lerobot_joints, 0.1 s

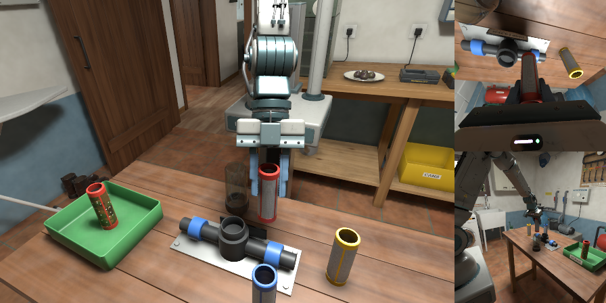R joints -14 26 6 108 -9 17 9, 615 193 166, 46 16 -87, -32 95 0, 36. Torso joints 562. Base. Camera 945 294 457, -75 -40 -53, -45 89 -5
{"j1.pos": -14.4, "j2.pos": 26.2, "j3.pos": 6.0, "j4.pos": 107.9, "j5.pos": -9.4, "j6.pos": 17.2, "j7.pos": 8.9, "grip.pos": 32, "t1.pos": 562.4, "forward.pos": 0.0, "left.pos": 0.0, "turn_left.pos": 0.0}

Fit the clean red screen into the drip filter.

{"j1.pos": -9.7, "j2.pos": 26.4, "j3.pos": 6.3, "j4.pos": 105.1, "j5.pos": -8.1, "j6.pos": 19.3, "j7.pos": 6.8, "grip.pos": 28, "t1.pos": 562.4, "forward.pos": 0.1, "left.pos": 0.0, "turn_left.pos": 0.0}
